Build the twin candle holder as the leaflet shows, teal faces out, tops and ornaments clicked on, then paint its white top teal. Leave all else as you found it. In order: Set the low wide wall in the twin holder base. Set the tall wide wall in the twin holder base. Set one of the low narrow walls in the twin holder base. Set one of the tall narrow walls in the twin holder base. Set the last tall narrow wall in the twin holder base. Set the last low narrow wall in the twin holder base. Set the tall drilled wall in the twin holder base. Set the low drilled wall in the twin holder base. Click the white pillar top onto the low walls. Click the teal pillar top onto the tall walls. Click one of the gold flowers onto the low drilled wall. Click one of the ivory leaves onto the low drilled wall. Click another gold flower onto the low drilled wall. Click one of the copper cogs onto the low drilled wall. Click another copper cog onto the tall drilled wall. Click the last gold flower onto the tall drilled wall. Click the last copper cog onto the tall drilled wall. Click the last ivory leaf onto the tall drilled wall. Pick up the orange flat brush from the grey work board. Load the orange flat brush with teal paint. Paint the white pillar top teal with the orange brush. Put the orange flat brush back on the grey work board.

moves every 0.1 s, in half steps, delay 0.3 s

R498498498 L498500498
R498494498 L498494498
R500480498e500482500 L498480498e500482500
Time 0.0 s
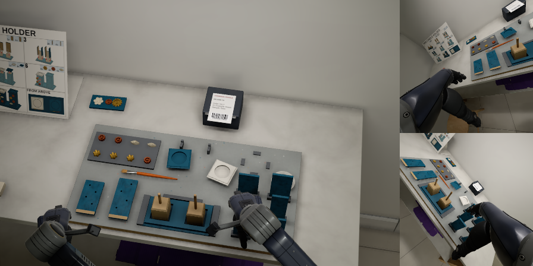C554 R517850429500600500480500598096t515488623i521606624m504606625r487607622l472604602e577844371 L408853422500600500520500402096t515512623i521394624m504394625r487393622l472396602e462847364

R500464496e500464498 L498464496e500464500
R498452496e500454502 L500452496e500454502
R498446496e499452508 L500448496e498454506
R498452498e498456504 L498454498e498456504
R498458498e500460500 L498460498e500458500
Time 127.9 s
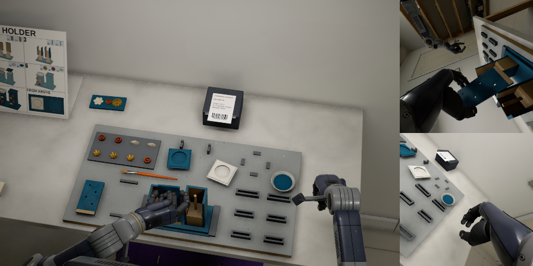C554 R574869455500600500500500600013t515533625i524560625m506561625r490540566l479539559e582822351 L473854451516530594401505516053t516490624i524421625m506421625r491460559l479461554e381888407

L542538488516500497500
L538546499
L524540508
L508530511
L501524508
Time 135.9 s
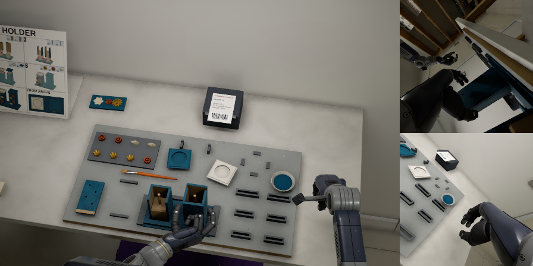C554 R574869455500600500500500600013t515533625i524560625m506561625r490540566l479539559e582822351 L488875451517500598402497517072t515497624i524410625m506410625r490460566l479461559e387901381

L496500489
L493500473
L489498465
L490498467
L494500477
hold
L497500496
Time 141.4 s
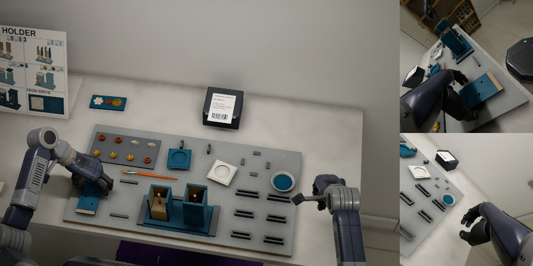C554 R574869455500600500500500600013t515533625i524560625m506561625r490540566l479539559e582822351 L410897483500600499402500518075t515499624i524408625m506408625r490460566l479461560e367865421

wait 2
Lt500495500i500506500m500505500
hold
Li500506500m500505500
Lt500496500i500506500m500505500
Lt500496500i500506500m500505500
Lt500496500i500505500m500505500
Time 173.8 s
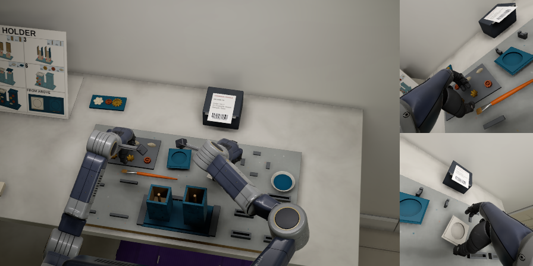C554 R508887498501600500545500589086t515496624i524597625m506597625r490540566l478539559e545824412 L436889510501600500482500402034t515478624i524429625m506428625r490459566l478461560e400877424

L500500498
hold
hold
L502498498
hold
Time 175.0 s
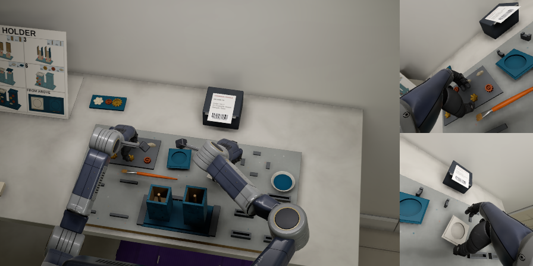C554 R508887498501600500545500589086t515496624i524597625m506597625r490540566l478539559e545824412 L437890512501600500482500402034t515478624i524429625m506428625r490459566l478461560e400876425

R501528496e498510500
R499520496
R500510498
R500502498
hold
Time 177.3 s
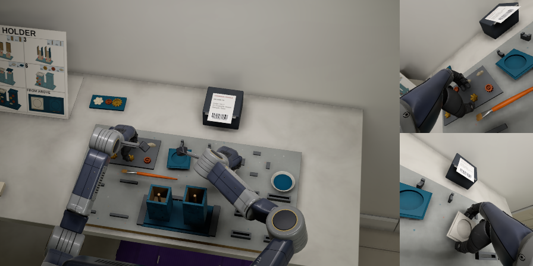C554 R508897497501600500545500589067t515505625i524587625m506587625r490540562l479539556e544828412 L437890512501600500482500402034t515478624i524429625m506428625r490459566l478461560e400876425

hold
hold
Rl501499501
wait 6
R500480498
R500462498
R500456498
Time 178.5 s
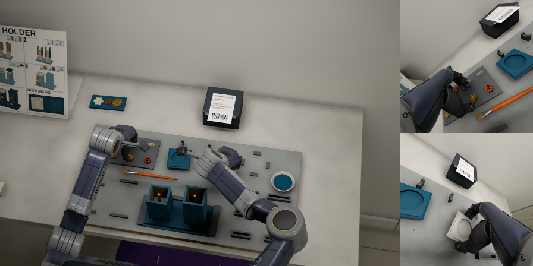C554 R508897497501600500545500589067t515505625i523587625m506587625r491540559l480538555e544828412 L437890512501600500482500402034t515478624i524429625m506428625r490459566l478461560e400876425

R500464498
R500478498
hold
hold
hold
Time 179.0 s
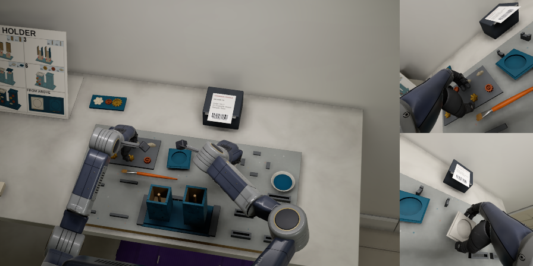C554 R508888498501600500545500589067t515506625i523587625m506588625r491540559l480538555e545825412 L437890512501600500482500402034t515478624i524429625m506428625r490459566l478461560e400876425

R497476496500498500500e500486498
R495448495500494500500e501470496
R488426488500490500500
R474414479500490500500
R460414469500488500500
R448424459498488500500e493456493
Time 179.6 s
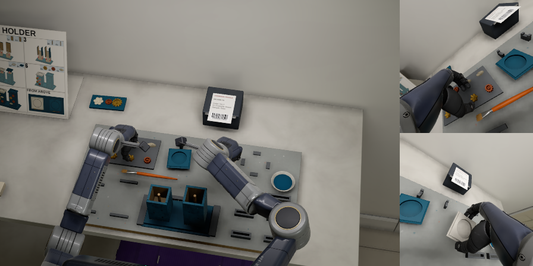C554 R508883497501600500543500590067t515506625i523587625m506588625r491540559l480538555e545821411 L437890512501600500482500402034t515478624i524429625m506428625r490459566l478461560e400876425

R436440451498488500500
R425452447500488500500
R422466443500488500500
R419478440498488500500e477482506
R417490438498488500500e471484509
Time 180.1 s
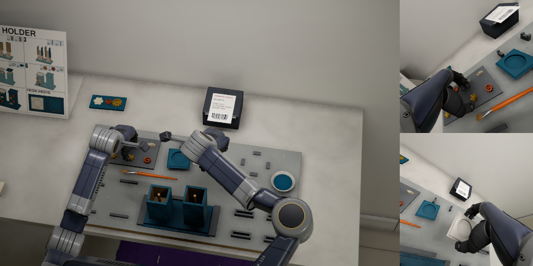C554 R496862488501600500533500595067t515506625i523587625m506588625r491540559l480538555e545810409 L437890512501600500482500402034t515478624i524429625m506428625r490459566l478461560e400876425

R418500440500488500500e468492514
R425512445500490500500e466500516
R434522451498492500500e466502516
R453526464e472510515
R474526479e484512511
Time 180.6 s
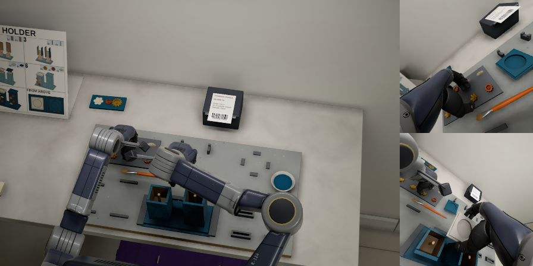C554 R474858472501600500522500598067t515506625i523587625m506588625r491540559l480538555e538805411 L436890512501600500482500402034t515478624i524429625m506428625r490459566l478461560e400876425

R488524488
R497520494
R502512498
hold
hold
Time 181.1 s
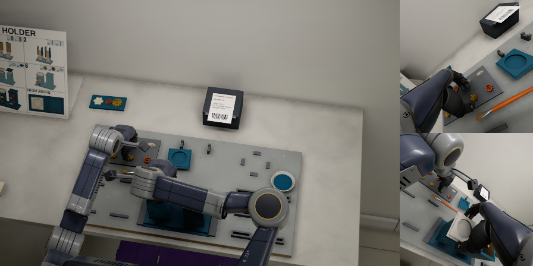C554 R462864464501600499518501598067t515506625i523587625m506588625r491540559l480538555e532807414 L436890512501600500482500402034t515478624i524429625m506428625r490459566l478461560e400876425

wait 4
R502498498
hold
hold
R502502498500498502500
R503504495501498504500
R503506495501500504500
R502508498
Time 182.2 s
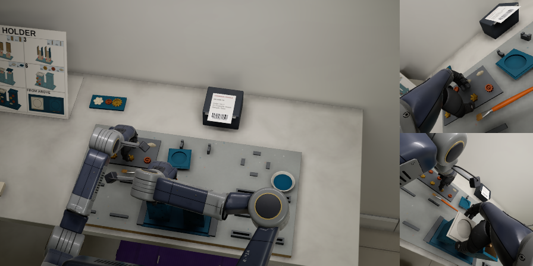C554 R462866464501600499518501598067t515506625i523587625m506588625r491540559l480538555e532808414 L436890512501600500482500402034t515478624i524429625m506428625r490459566l478461560e400876425

R500510498
R500510498
hold
hold
R502498498
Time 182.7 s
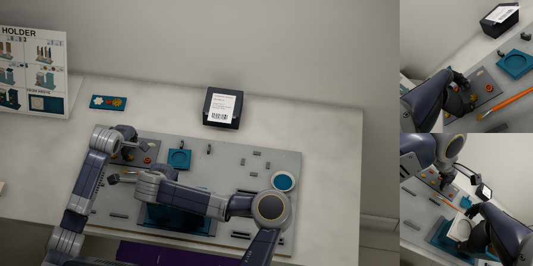C554 R463868464499600499518501598067t515506625i523587626m506588625r491540559l480538555e534809414 L436890512501600500482500402034t515478624i524429625m506428625r490459566l478461560e400876425

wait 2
Rt501517499i499492500m500493499l500499501
Rt500506500i500497500m500498500l500500501
Rt500499500i500501500m500501500l500501500
Rt500498500i500502500m500502500l500501500
Rt500497500i500503500m500503500
Rt500497500i500504500m500504500
Rt500497500l501500500
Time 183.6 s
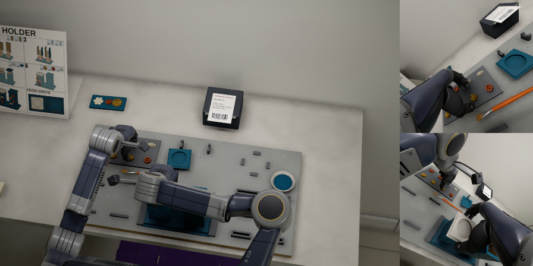C554 R463869464499600499518501598069t515504625i524588625m506588625r491540559l479537555e534810414 L436890512501600500482500402034t515478624i524429625m506428625r490459566l478461560e400876425

Ri500503500m500503500r500500502l500500502
R500498498
R500490498r499501504
R499484496502500498500r500500504l500500501
R499482496r500500504l500501501
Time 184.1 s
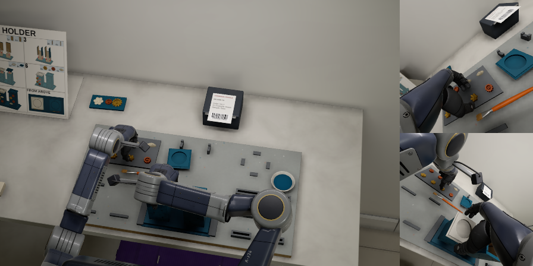C554 R463869464499600499518501598078t515500625i524593626m506593625r491540560l479538556e534810414 L436890512501600500482500402034t515478624i524429625m506428625r490459566l478461560e400876425

R497484496502500498500r500500502
R500490498r500500502l501501501
R500496498l500500501
Rl500500501
Rl500500501
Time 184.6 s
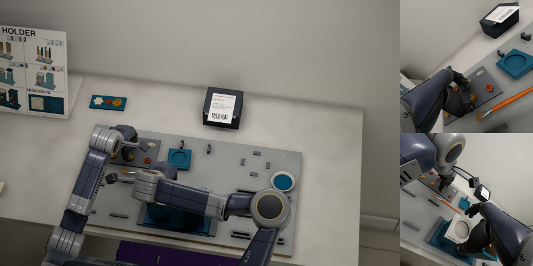C554 R463865464500600500518500598079t515500625i524594626m506594625r490540565l479539558e533808414 L436890512501600500482500402034t515478624i524429625m506428625r490459566l478461560e400876425

Rt500504500i500497500m500496500
Rt500511500i500489500m500488500
Rt500511500i500489500m500488500
Rt500511500i500489500m500488500
Rt500510500i500496500m500495500
Rt500503500i500495500m500495500
Rt500502500i500496500
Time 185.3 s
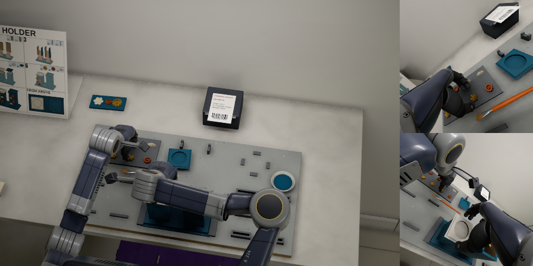C554 R463865464500600500518500598061t515508625i524585626m506584625r490540566l479539559e533808414 L436890512501600500482500402034t515478624i524429625m506428625r490459566l478461560e400876425

Rt500502500i500497500
Rt501520497i499491499m500491498r500500498l500501498
Rt500504499i500497499m500497499r499500500l500501500
Rt499498500i500501500m500501500l500500501
R502504498t499491501r500500501
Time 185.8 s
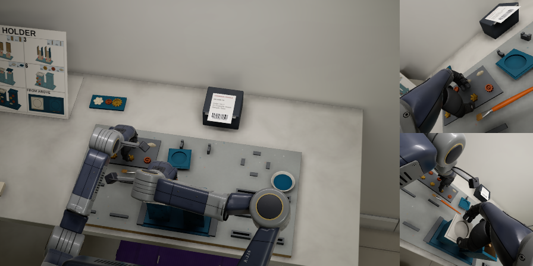C554 R463865464500600500518500598046t515516625i524577626m506576625r490540566l479539559e533808414 L436890512501600500482500402034t515478624i524429625m506428625r490459566l478461560e400876425

R502508498
R500510498
R500510498
R500514498
R502518498i501500500
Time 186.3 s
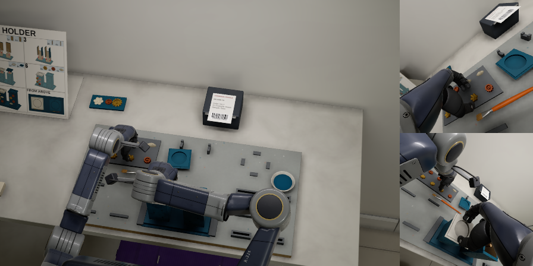C554 R463866464500600500518500598042t515519624i523576625m506575625r490540566l478539560e533808414 L436890512501600500482500402034t515478624i524429625m506428625r490459566l478461560e400876425

R502522498e498504502
R501526496
Rt501500501
Rm501501501
Ri501501500
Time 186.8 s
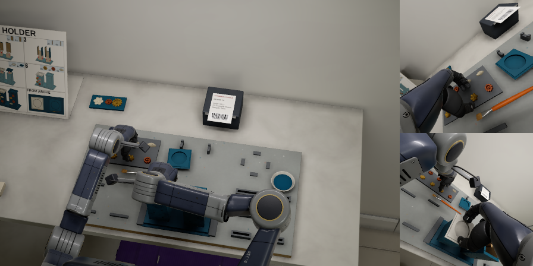C554 R463866464500600501518499598043t514518624i523575625m506575624r490540566l478539560e533809414 L437890512501600500482500402034t515478624i524429625m506428625r490459566l478461560e400876425

hold
hold
R499516496i500501501
R499508496
R500498498m500501501
R499492496t501499500
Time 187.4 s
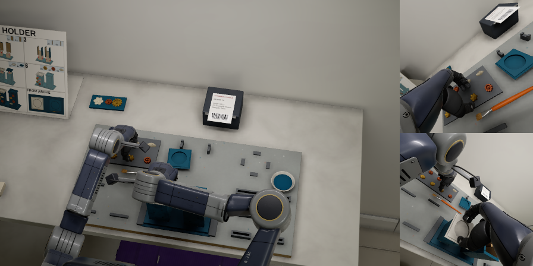C554 R463866464500600500518500598043t515518624i524576625m506575625r490540566l478539560e533808414 L437890512501600500482500402034t515478624i524429625m506428625r490459566l478461560e400876425

R499490496
hold
Rt499500499m500500499
Ri499500499
Rt499497500i499503500m500503500
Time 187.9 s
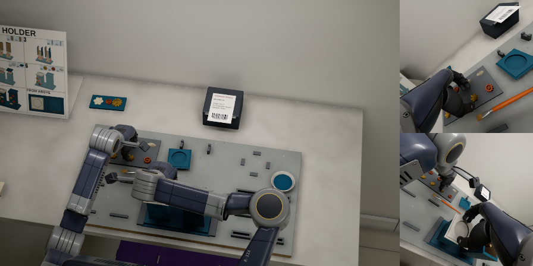C554 R462865464500600500518500598044t516518625i524576626m507576626r490540566l478539560e533808414 L436890512501600500482500402034t515478624i524429625m506428625r490459566l478461560e400876425

Rt500488500i500511499m500511500
Rt500481500i500519500m500518500
hold
Rt500491500
Ri500502500
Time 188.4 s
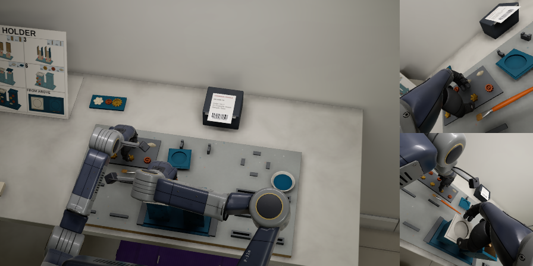C554 R462865464500600500518500598057t515511624i524583625m507583625r490540566l478539560e533808414 L436890512501600500482500402034t515478624i524429625m506428625r490459566l478461560e400876425

R502500498
R502508498
R502514498
R500518498
R500518498
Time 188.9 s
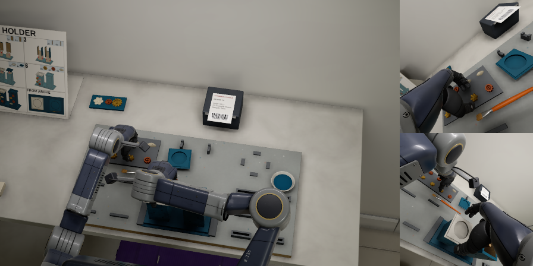C554 R463865464500600500518500598082t515498624i524596626m507595625r490540566l478539560e533808414 L436890512501600500482500402034t515478624i524429625m506428625r490459566l478461560e400876425

hold
hold
hold
Rt500505500i500496500m500495500
hold
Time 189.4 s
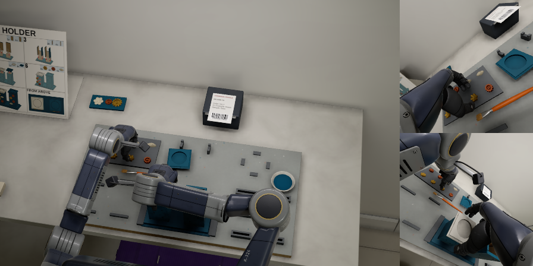C554 R462869464501600500518500598082t515498624i524595626m507595625r490540566l478539560e533810415 L436890512501600500482500402034t515478624i524429625m506428625r490459566l478461560e400876425

Rt500505500i500496500m500495500
Rt500505500i500496500m500495500
Rt500505500i500496500m500495500
Rt500499500i500496500m499500500
Rt500499500i500496500
Rt500505500i500499500m500498500
Rt501512500i500496500m500494499r500501498l501500498
Rt501519499i500493500m500491499r500500497
Rt501518499i499491500m500491499l501500497
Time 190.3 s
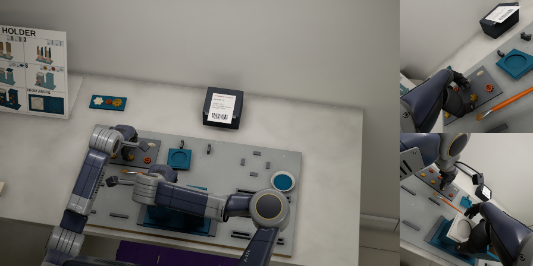C554 R462869464500600500518500598070t515504624i524588625m506589625r490540566l478539560e533810415 L436890512501600500482500402034t515478624i524429625m506428625r490459566l478461560e400876425

Rt501519499i499490500m500490499r500500497l501500497
Rm500489499r500500497
Rr500500497l501500498
Rm500490499r500500497l500500498
hold
R502498498r500501497l500500498
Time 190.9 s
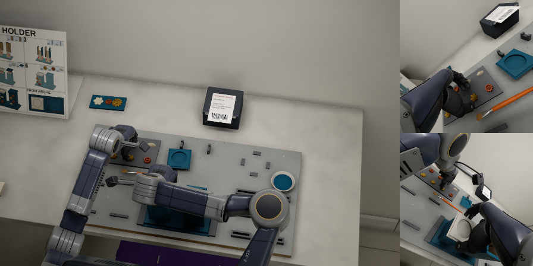C554 R462869464500600500518500598066t515506624i523587626m506587625r490540562l479539556e533810415 L436890512501600500482500402034t515478624i524429625m506428625r490459566l478461560e400876425

R502496498
R502494498t501516499i500492500m500492499l500501498
R502500498t500507500i500497500m500498500r499501499l500501499
Rt500502500i500499500r499501501l500502500
Rr499501502l500501502
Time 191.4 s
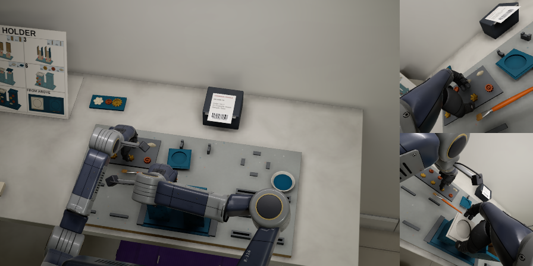C554 R462868464500600500518500598061t515509624i523585626m506584625r491541558l479539553e533810415 L436890512501600500482500402034t515478624i524429625m506428625r490459566l478461560e400876425

Rt500503500r500500503
Rt500507500i500496500m500495500l500499502
hold
Rr500500501
R502506498e498494498
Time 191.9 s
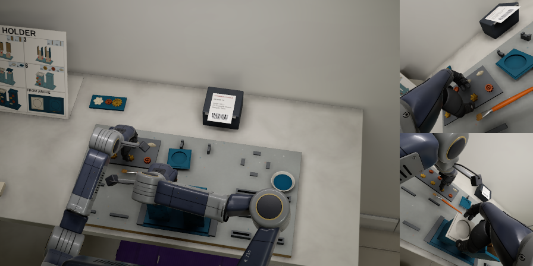C554 R463868464500600500518500598059t515510624i523584626m506584625r490541560l478541554e533809415 L436890512501600500482500402034t515478624i524429625m506428625r490459566l478461560e400876425

R502510498e496500501
hold
R502510498
hold
hold
Rt500504500i500498500m500498500
